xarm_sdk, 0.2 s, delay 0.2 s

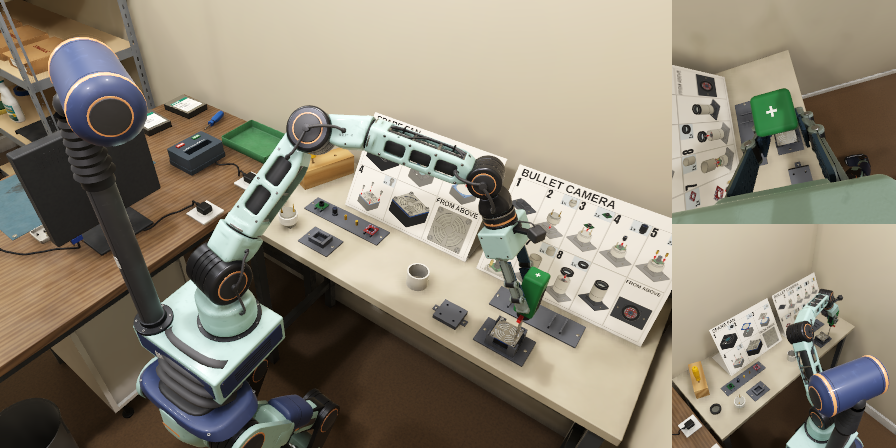R 363 -556 201, -2 -49 -87, -100 6 -1, 41. Base. Camera -424 -647 1008, 61 45 -66, 58 -81 -1
arm.set_servo_cartesian([363.2, -556.4, 200.8, -179.1, -29.5, -94.2])
arm.set_gripper_position(252)
base.move(0.0, 0.0, 0.0)

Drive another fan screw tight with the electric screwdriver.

arm.set_servo_cartesian([363.1, -556.6, 194.2, -179.0, -29.5, -94.2])
arm.set_gripper_position(170)
